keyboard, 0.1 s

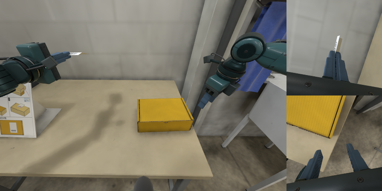R 242 282 334, -10 98 14, 82 0 57, 52. L -283 135 422, 22 4 97, 2 100 -5, 0. Base. Head 0 37. Camera 468, 0 60 80, 100 0 0

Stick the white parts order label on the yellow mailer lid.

L> x1 B 0 -6 0.0
